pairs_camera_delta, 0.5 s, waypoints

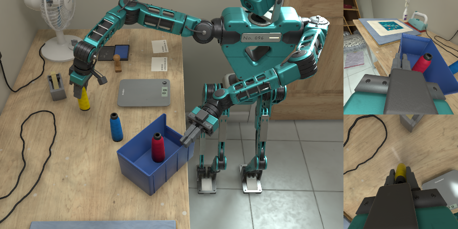R -349 -87 1404, -26 60 76, 33 -68 66, 30. L 45 91 1224, -64 69 -33, -75 -48 46, 7. Camera 1075, 0 -69 -72

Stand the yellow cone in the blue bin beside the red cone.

R: position x=+19 y=-46 z=-81 rotation rx=-0.1 ry=-2.0 rz=-2.3 grip=-9 | L: position x=+0 y=+0 z=+0 rotation rx=-0.1 ry=+0.0 rz=+0.0 grip=-7
